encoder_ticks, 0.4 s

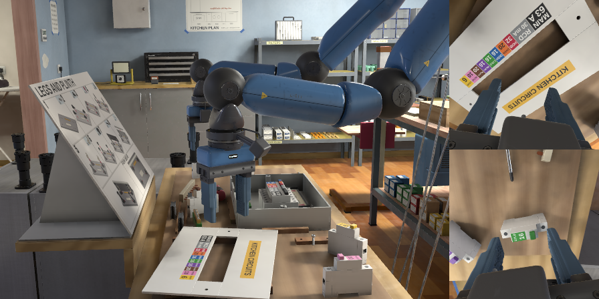R joints 10 37 58 0 -95 -109, 641 -310 113, 0 0 -100, 99 17 0, 59. L joints 11 31 69 0 -100 -73, 607 321 115, 0 0 -100, -88 -47 0, 59. Torso joints 806. Base. Camera 652 1203 414, -5 -98 -20, -100 5 -1
2156,2470,2711,2047,964,806,59,2176,2400,2837,2047,909,1212,59,806,0,0,2048

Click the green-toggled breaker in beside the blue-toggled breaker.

2156,2474,2634,2047,1035,797,19,2176,2400,2837,2047,909,1212,59,806,0,0,2048
